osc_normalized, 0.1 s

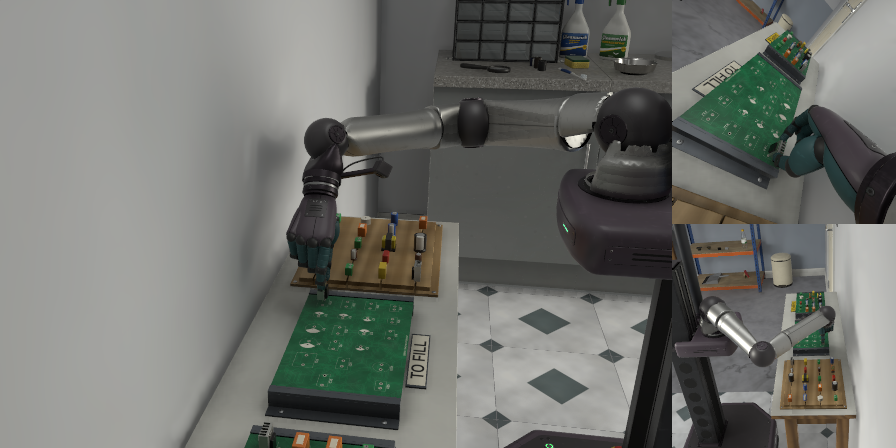R 539 119 55, 0 4 -100, 1 100 4, 10, tips 15 30 124, 15 66 125, 7 45 63, -10 43 56, -22 42 51. Base. Camera 347 1111 586, 15 -91 -39, -99 -17 -1

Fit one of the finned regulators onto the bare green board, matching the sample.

[0.001, -0.001, -0.012, 0.000, 0.000, 0.000, 1.00, 0.000, 0.000, 0.000, 0.000, 0.000, 0.000, 0.000, 0.000, 0.000, 0.000, 0.000, 0.000, 0.000, 0.000, 0.000, 0.000, 0.000, 0.000]
